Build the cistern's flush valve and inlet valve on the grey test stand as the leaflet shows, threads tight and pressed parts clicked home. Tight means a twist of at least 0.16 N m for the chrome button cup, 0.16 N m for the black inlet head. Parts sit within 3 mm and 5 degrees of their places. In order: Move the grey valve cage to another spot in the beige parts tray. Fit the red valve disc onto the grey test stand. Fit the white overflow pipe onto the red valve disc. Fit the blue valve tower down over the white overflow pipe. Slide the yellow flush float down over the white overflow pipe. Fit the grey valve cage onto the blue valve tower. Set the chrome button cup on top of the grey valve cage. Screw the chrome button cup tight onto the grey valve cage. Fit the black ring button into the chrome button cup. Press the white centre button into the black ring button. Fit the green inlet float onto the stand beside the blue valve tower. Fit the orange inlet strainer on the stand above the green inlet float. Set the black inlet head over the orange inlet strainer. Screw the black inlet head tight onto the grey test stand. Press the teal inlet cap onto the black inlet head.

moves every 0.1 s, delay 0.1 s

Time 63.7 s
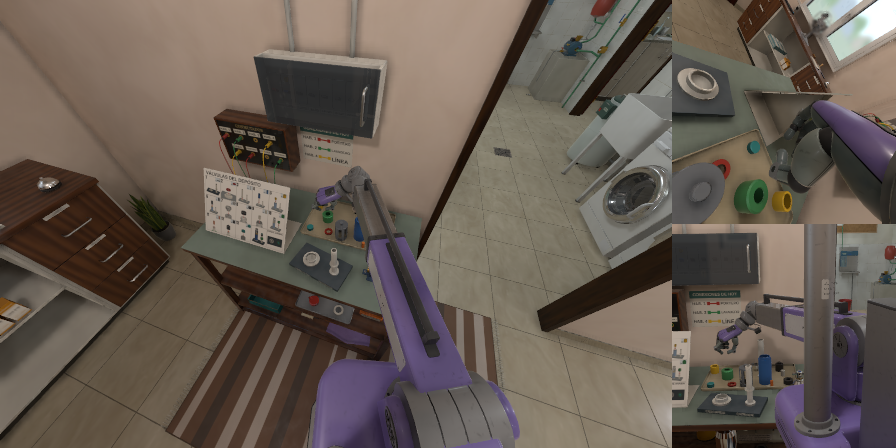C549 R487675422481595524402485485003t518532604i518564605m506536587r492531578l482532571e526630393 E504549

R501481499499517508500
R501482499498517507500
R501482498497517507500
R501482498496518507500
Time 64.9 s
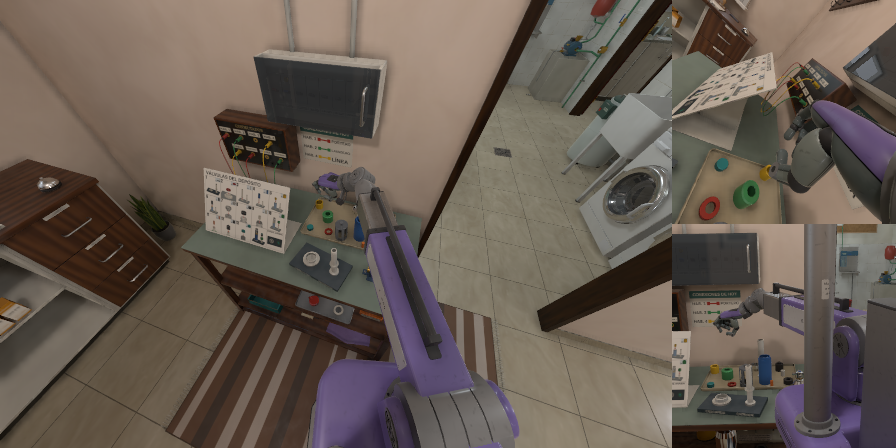C549 R487652420479595525425468558003t518532604i518564605m506536587r492531578l482532571e525616370 E504549

R503481493497518502500
R502480492497519501500
R502479491497519501500
R503477489498519501500
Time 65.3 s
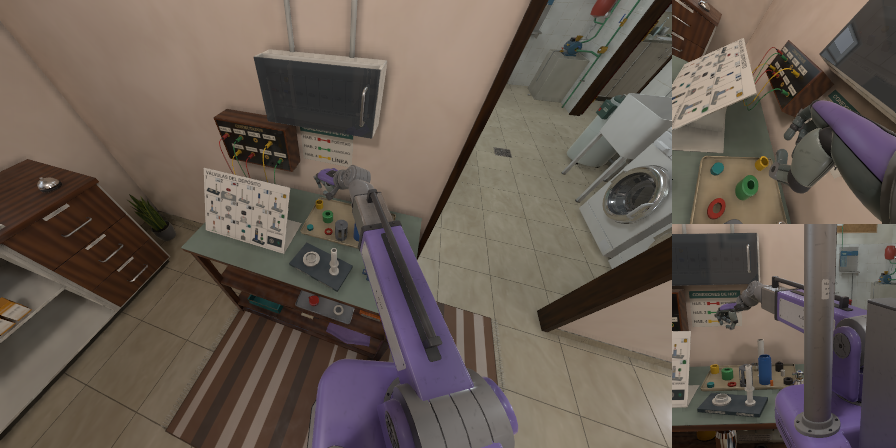C549 R488644418483595525444470577003t518532604i518564605m506536587r492531578l482532571e521609361 E504549

R504475487499519501500
R505473485500517501500
R505473483500515500500
R505480483501512500500
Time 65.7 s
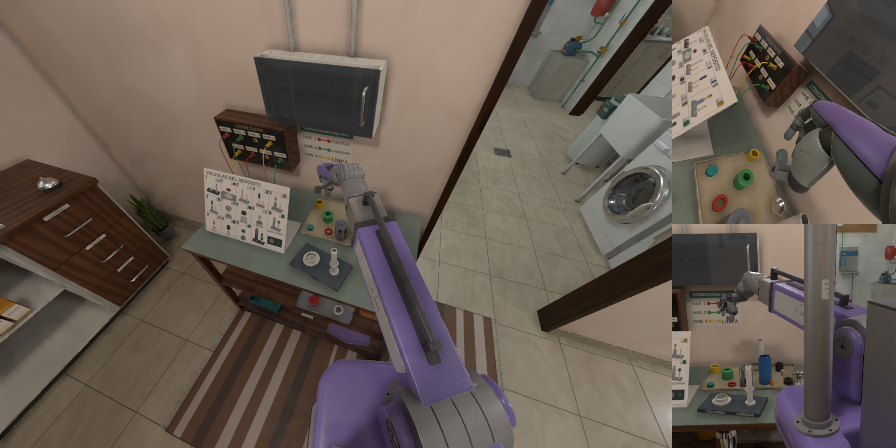C549 R490633412488595528465470589003t518532604i518564605m506536587r492531578l482532571e516600351 E504549

R504489485501508500500
R503496491501504500500
R502499497
hold
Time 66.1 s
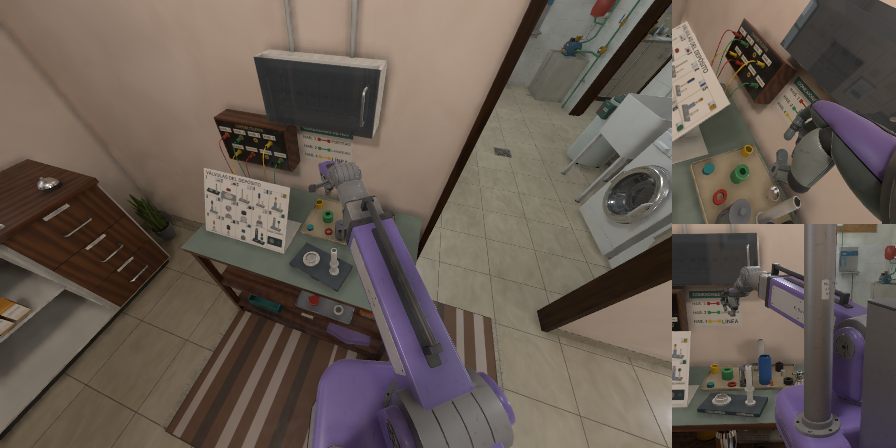C549 R491630409491595530472469591003t518532604i518564605m506536587r492531578l482532571e515598346 E504549

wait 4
R501501499
hold
R501501499
hold
hold
B501495500
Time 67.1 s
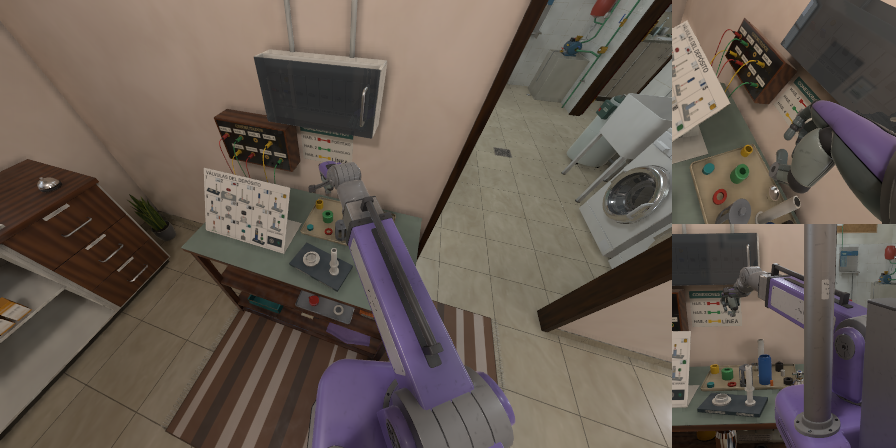C549 R491630409491595530471469591003t518532604i518564605m506536587r492531578l482532571e515598346 E504549

B503483500
B506468500
B508457500
B508455500
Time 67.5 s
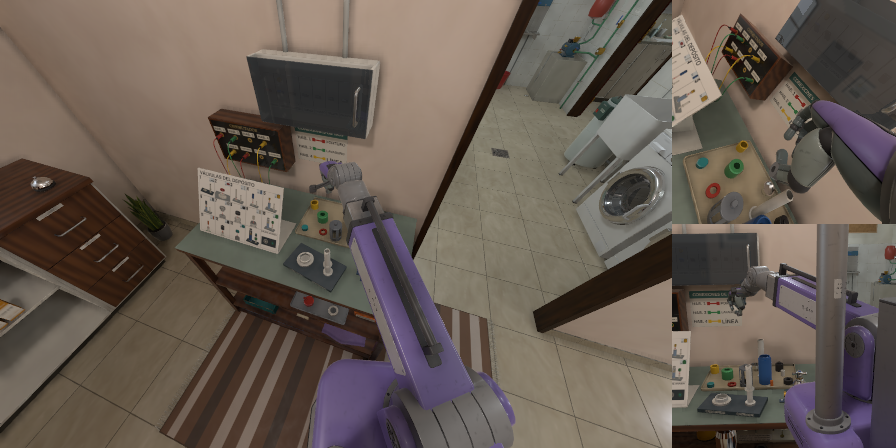C550 R497633410491595530473469591003t518532604i518564605m506536587r492531578l482532571e520601347 E504549

B507461500
B504475500
hold
hold
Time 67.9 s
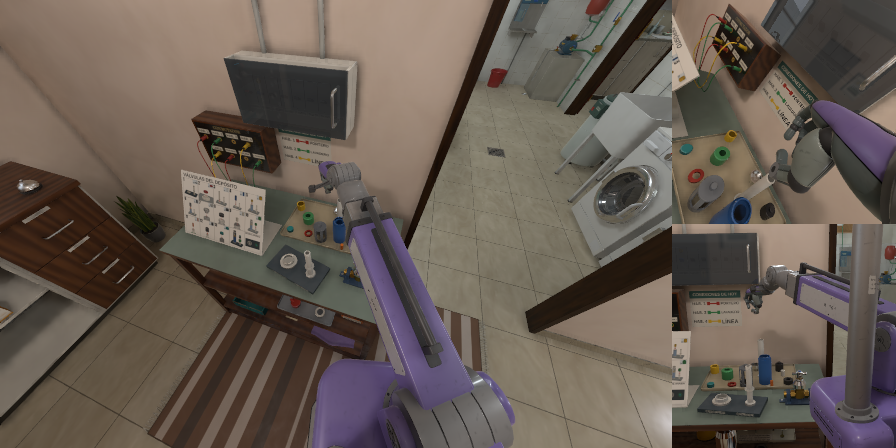C549 R494633414490595530472469591003t518532604i518564605m506536587r492531578l482532571e517601351 E504549

hold
hold
hold
hold
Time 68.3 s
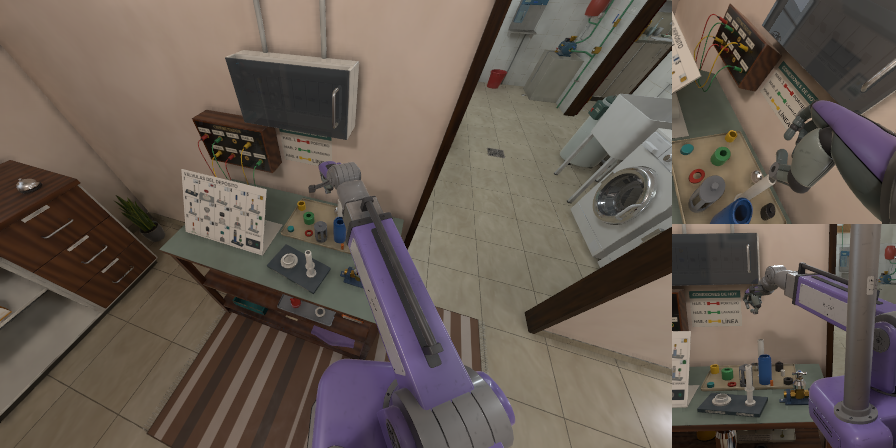C550 R490635411491595530471469590003t518532604i518564605m506536587r492531578l482532571e514602348 E504549

hold
Rt500499500i500501501
Rt501494506i499508508m499503505
Rt501482514i499521514m499517523
Rt500469517i502532513m498545535
Rt499468512i505527507m500555529
Rt497476504i503517500m501549512
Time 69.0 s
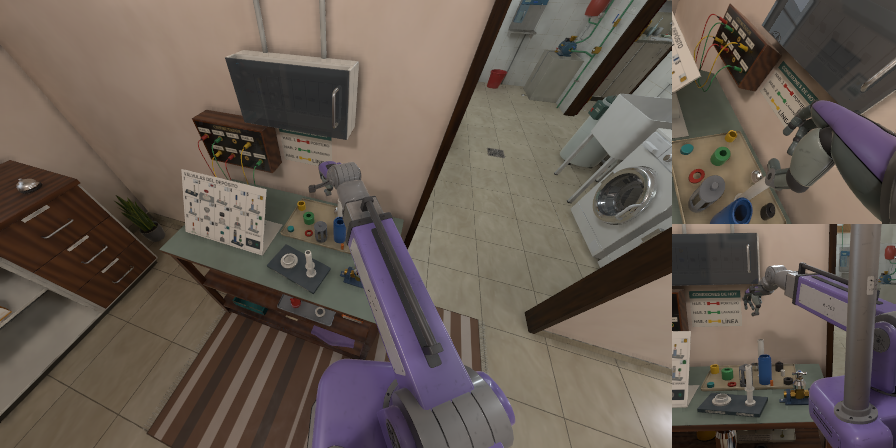C550 R490635411491595530471469590055t518508621i519591621m505565618r492531578l482532571e514602348 E504549

Ri504508498m502529501
hold
hold
R499513501499498500500t499502500i501497501m500497500
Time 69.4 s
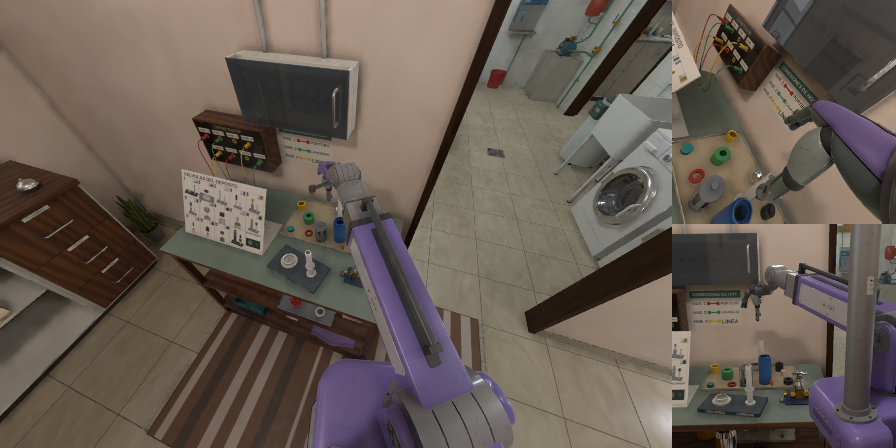C550 R490635411491595530471469590093t516491622i523603619m506604623r492531578l482532571e514602348 E504549

R496528503498496499500t499506500i500494502m500493500
R494542504497492499500t500509500i500491503m500490500
R492550505498489498500t500510500i500490503m500489500
R492554505497486497500t500511500i500490502m500489500
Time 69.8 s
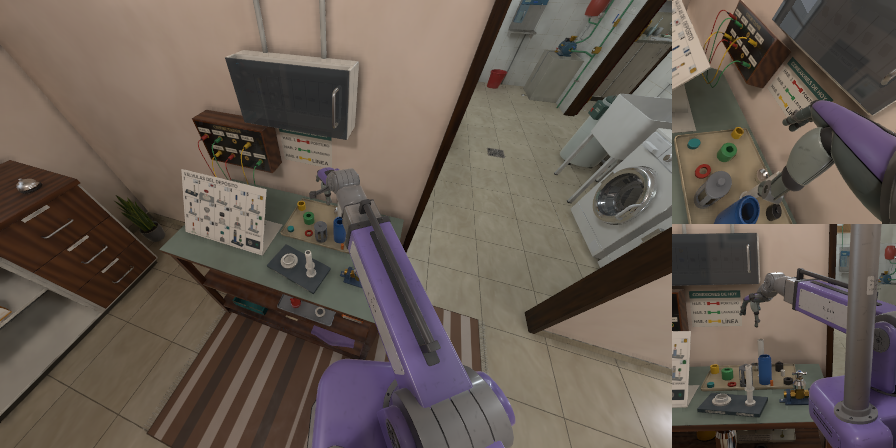C550 R488647412490596526463472589083t515498622i524596622m506596623r492531578l482532571e514613352 E504549

R492553506496485496500t500511500i500490501m500489500
R494548506492486494500t500510500i500489501m500489500
R494542505488488493500t500508500i500489500m500489500
R495538504486491493500t500506500i500490500m500489500
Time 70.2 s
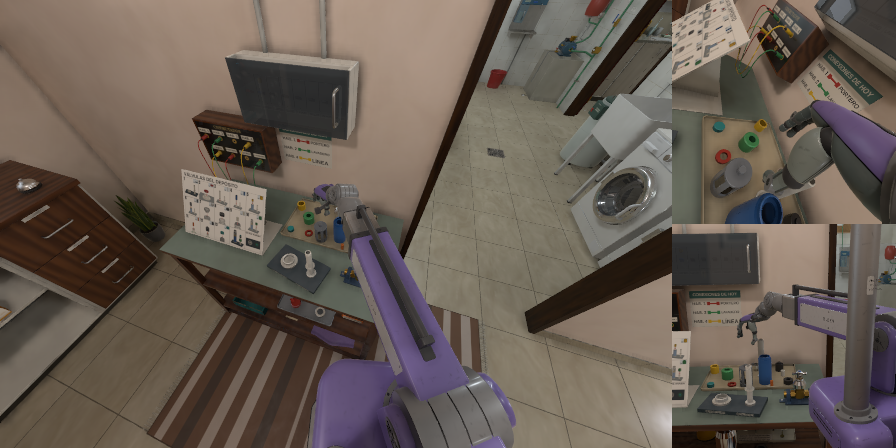C550 R484668414493598516445482581056t515511622i524582623m506582623r492531578l482532571e513625363 E504549

R496535503487494494500t500506500m500494500
R498531502491497496500t500506500i500493500m500494500
R499525501495498498500t500507500
R500514499t500497500
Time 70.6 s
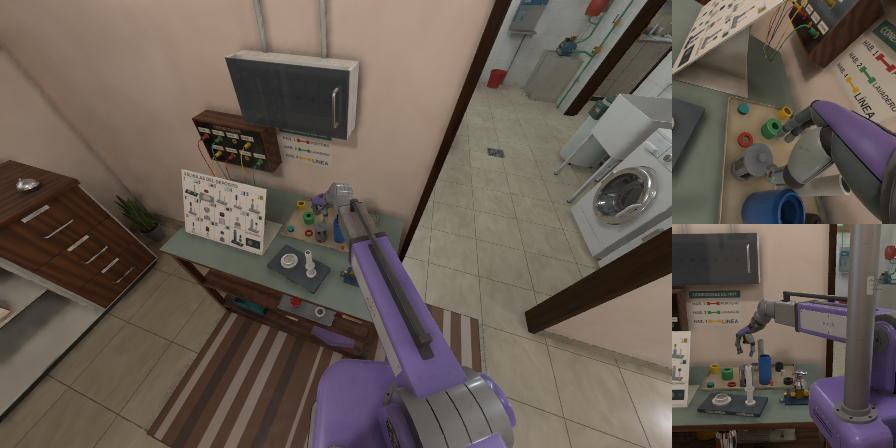C550 R483682415499600501438499578039t515518622i524572623m506572623r492531578l482532571e510632371 E504549

Rt501510497i499493499m500492498r500499498l501500499
R501500499t500501500i500500499m500500499r499500500l501500500
Rt500505500i500502500m500501500
Rt499501501
